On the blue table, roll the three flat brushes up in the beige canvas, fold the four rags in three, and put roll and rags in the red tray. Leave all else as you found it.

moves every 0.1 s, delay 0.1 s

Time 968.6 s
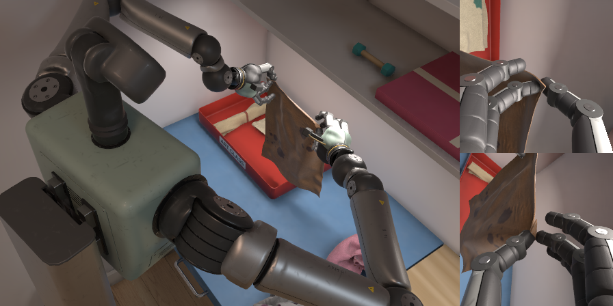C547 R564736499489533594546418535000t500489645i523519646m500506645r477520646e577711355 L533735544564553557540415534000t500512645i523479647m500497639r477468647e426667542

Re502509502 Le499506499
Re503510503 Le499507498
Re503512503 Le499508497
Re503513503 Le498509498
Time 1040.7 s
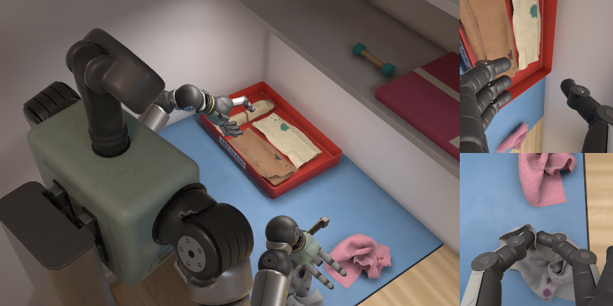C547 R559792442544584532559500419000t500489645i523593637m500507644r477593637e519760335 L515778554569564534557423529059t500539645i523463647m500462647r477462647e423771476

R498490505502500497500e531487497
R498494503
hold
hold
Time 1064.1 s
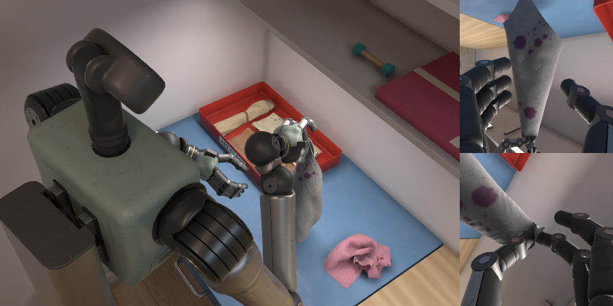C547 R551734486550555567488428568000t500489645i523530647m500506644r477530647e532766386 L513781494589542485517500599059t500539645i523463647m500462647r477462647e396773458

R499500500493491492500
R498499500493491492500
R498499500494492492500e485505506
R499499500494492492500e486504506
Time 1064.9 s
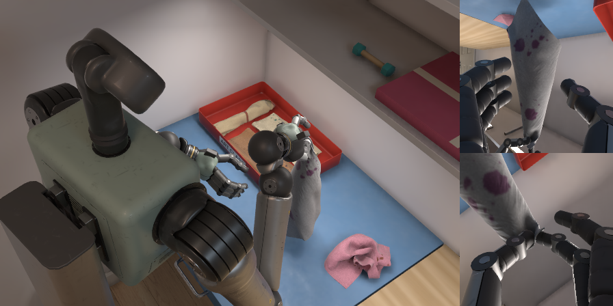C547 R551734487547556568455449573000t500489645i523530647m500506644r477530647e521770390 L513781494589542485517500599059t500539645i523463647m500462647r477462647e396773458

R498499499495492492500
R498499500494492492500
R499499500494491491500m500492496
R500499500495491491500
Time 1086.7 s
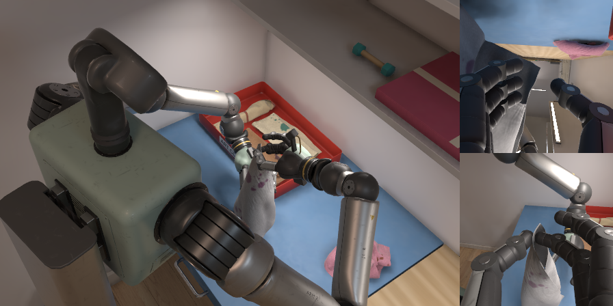C547 R524738480432532566569497572000t500489645i523530647m500505643r477530647e561745366 L532805500541538417589500545032t500526644i523476646m500476646r477476646e449730523

L505500486t500493498i500504499m500504499r500504499
L503500484t500500501i500499500m500499500r500501500
L502500485i500498500m500498500r500499500
L501500488t500503501
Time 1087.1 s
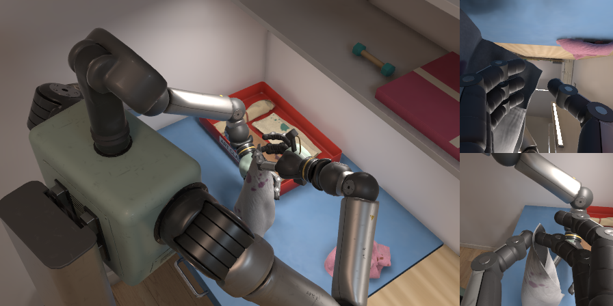C547 R524738480432532566569497572000t500489645i523530647m500505643r477530647e561745365 L535806494541538417590500544030t500524645i523477646m500477646r477477646e448732522

L501500491
hold
hold
hold
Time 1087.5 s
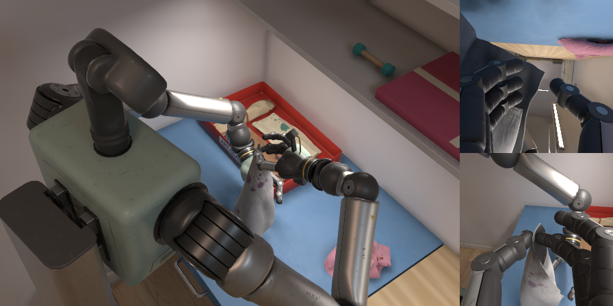C547 R524738480432532566569497572000t500489646i523530647m500505643r477530647e561745365 L535806491541538417590500544032t500526645i523476646m500476646r477476646e448733522

hold
L498499499
L497499499
hold
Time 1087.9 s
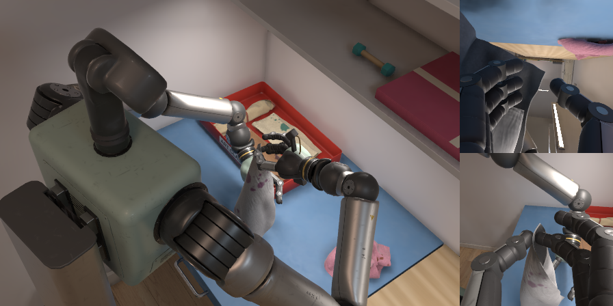C547 R524738480432532566569497572000t500489645i523530647m500505643r477530647e561745366 L535806492541538417590500544032t500526645i523476646m500476646r477476646e448733522

hold
hold
hold
hold
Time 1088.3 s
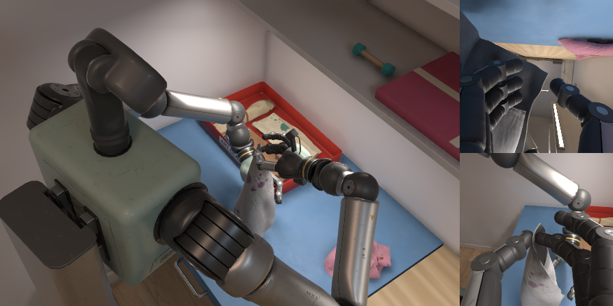C547 R524738480432532566569497572000t500489645i523530647m500505643r477530647e561745366 L535806492541538417590500544032t500526645i523476646m500476646r477476646e447733522

hold
hold
L500499498
L501499496
L502499493499500500500
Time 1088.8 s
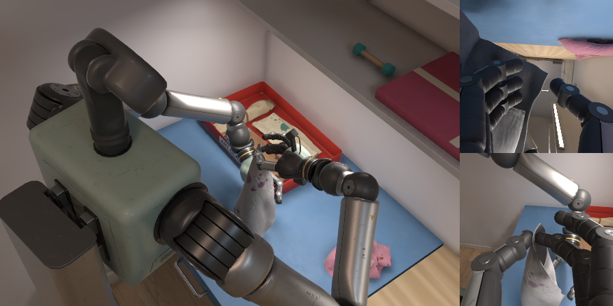C547 R524738480432532566569497572000t500489645i523530647m500505643r477530647e561745366 L535806491541538417590500544032t500526645i523476646m500476646r477476646e448733522

L503500491
L504500491
L504500491
L503500493
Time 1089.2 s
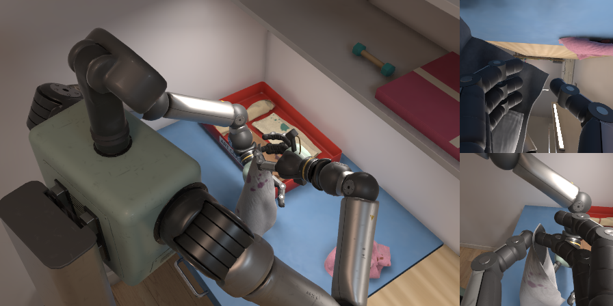C547 R524738480432532566569497572000t500489645i523530647m500505643r477530647e561745366 L538806488541537417590500544032t500526645i523476646m500476646r477476646e449734520

L501500495
L500499497
L499499498
hold
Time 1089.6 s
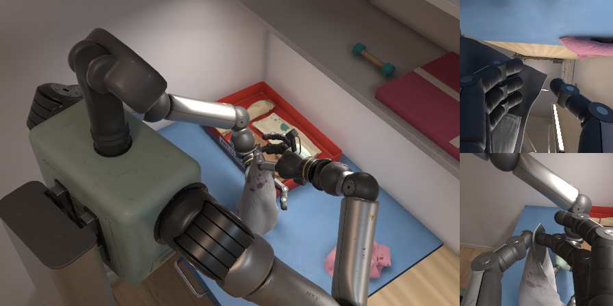C547 R524738480432532566569497572000t500489645i523530647m500505643r477530647e561745366 L539807486541537417590500544032t500526645i523476646m500476646r477476646e450734519

hold
hold
hold
hold
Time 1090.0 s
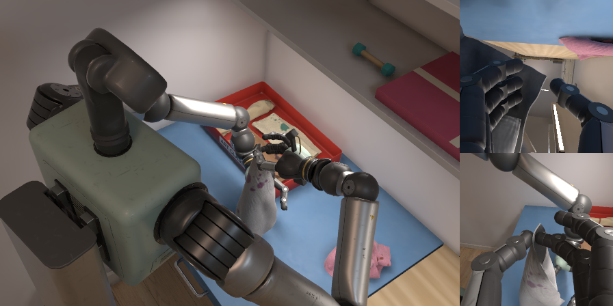C547 R524738480432532566569497572000t500489645i523530647m500505643r477530647e561745366 L539807486541537417590500544032t500526645i523476646m500476646r477476646e450734519

hold
hold
hold
hold
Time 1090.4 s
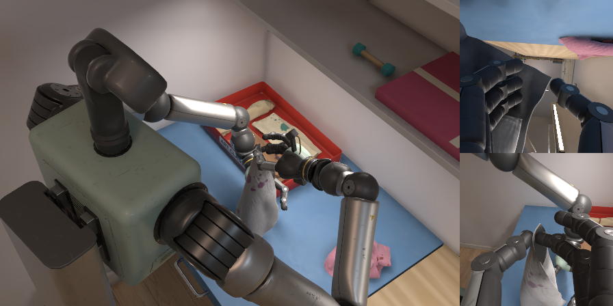C547 R524738480432532566569497572000t500489646i523530647m500505643r477530647e561745366 L539807486541537417590500544032t500526645i523476646m500476646r477476646e450734519

hold
hold
hold
hold
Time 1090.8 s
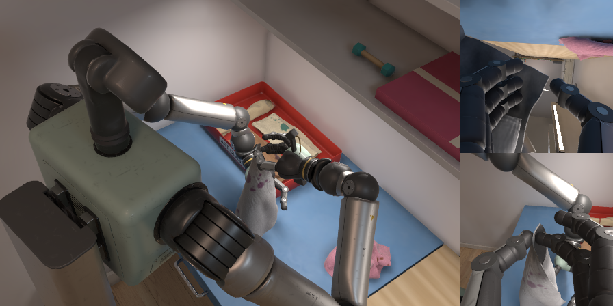C547 R524738480432532566569497572000t500489645i523530647m500505643r477530647e561745366 L539807486541537417590500544032t500526645i523476646m500476646r477476646e450734519

hold
hold
hold
L500499495
L502500491
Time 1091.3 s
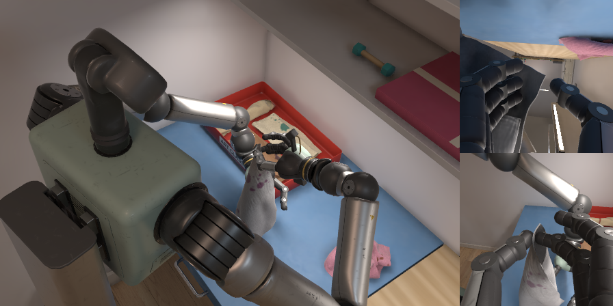C547 R524738480432532566569497572000t500489645i523530647m500505643r477530647e561745366 L539807486541537417590500544032t500526645i523476646m500476646r477476646e450735519

L503500489
L502499490
L501499494
L499499498
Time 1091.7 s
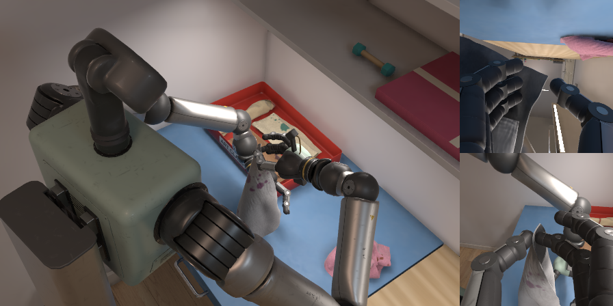C547 R524738480432532566569497572000t500489645i523530647m500505643r477530647e561745366 L541807482541537417590500544032t500526645i523476646m500476646r477476646e450736518

hold
hold
hold
Lt500494501i500504500m500504501r500505500
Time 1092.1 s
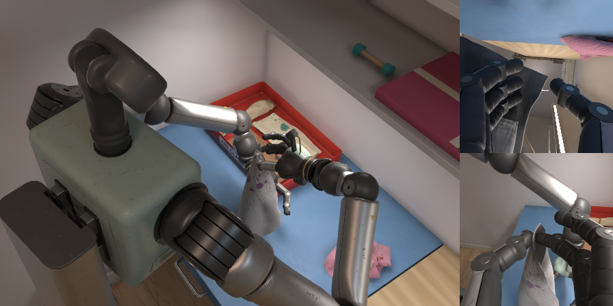C547 R524738480432532566569497572000t500489646i523530647m500505643r477530647e561745366 L541807482541537417590500544032t500526645i523476646m500476646r477476646e450736518

Lt500493501m500509497
Lt500493501m500509498
Lt500491499m500509497
Lt500490499m500508497
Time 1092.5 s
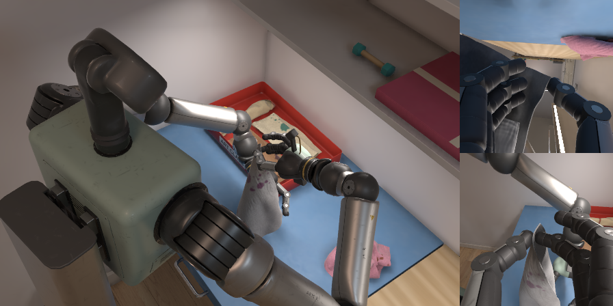C547 R524738480432532566569497572000t500489645i523530647m500505643r477530647e561745366 L541807482541537417590500544018t500519646i523480646m500484645r477480646e450736518

Lt500490498m500508496
Lm500508497
Lm500508496
Lm500508496
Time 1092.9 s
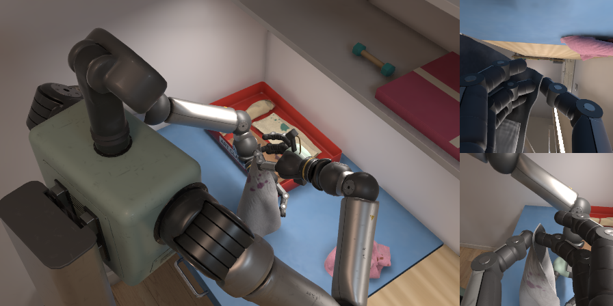C547 R524738480432532566569497572000t500489646i523530647m500505643r477530647e561745366 L541807482541537417590500544000t500510644i523480646m500492641r477481646e450736518

hold
Lm500508496
hold
Lm500508496
R497500497 L501496501502500498500
R495501494500499500500 L504493503504500496500
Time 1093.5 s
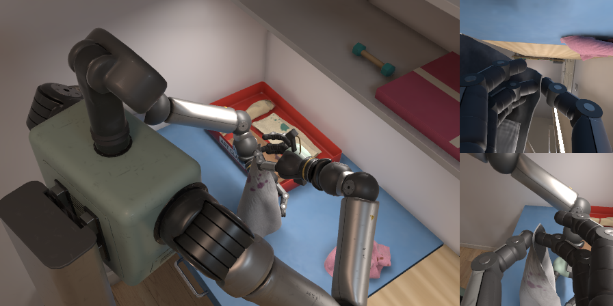C547 R524738480432532566569497572000t500489645i523530647m500505643r477530647e561745365 L541807482542538417590499544000t500511645i523480646m500494640r477481646e450736519

R492502491 L508489505506500494500
R491503489499498499500 L510487506507499493500
R491504487499498499500 L510485507507499492500
R491505487499498499500 L510485508507500492500
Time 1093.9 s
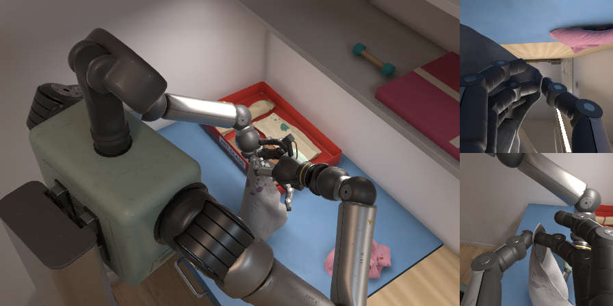C547 R521739475431533564567497574000t500489645i523530647m500505643r477530647e560745361 L545802485546541421588486544000t500511645i523480646m500495640r477481646e446735521

R492506488 L510485508507500492500
R493506488500498499500 L510485508508499492500
R493506487500497498500 L509485507508500492500e496497503
R493507487499497497500 L508485508509501493500e499496503
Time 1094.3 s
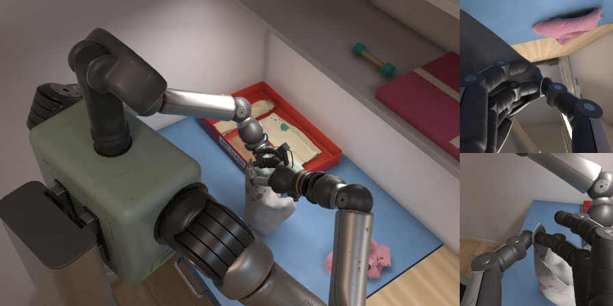C547 R518742470429534562565496576000t500489645i523530647m500505643r477530647e559745356 L550796489551545427586470542000t500511645i523480646m500495640r477481646e444733524

R493509487499497497500 L508485510509501493500e499493505
R494510487500497497500e503491487 L507484513509501493500e499490507
R494510487500497497500e506485484 L505484513509501493500
R494510486500497497500e504488487 L504484514510500493500
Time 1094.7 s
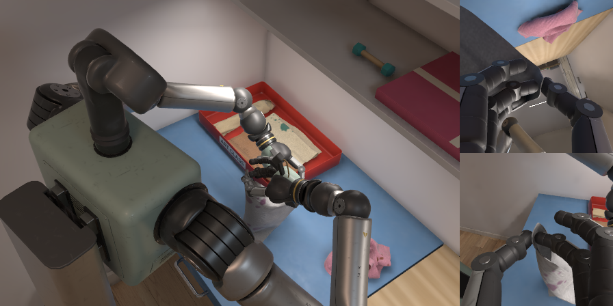C547 R516747464429538559561493579000t500489645i523530647m500505643r477530647e560741350 L554789495555549433583456535000t500511645i523480646m500495640r477481646e443729527

R494511487500497497500 L503484512509501493500
R495512488499497496500 L501483511509501493500
R496512489499497496500 L499483509510502494500
R497512490500497497500 L497483508510502494500
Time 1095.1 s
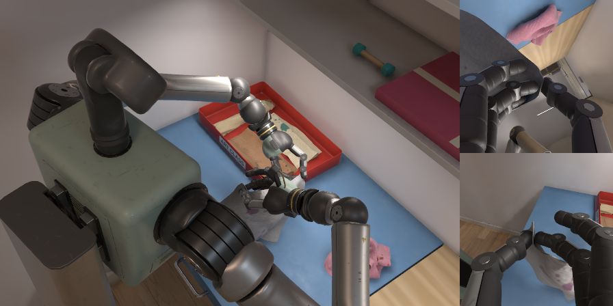C547 R515752459428542555557491581000t500489645i523530647m500505643r477530647e560739346 L555783500559553439578444526000t500511645i523480646m500495640r477481646e439725531

R497512491500496497500 L497482507510503494500
R497512491500496496500 L496481506511504494500
R497512491500497496500 L496480506511504494500
R497512492500497496500 L495481506511504494500
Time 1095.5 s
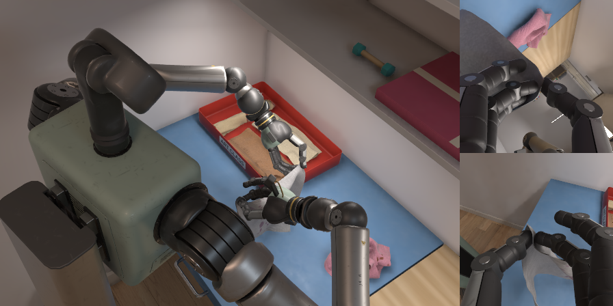C547 R514758455428545552552488584000t500489645i523530647m500505643r477530647e560738344 L554775503561558445574434512000t500511645i523480646m500495640r477481646e435721534

R497513493500497496500 L495480505511504494500
R498513493499497497500 L495480505510504495500
R498511494499497497500 L496484505508504496500
R499507497 L496488504506503497500
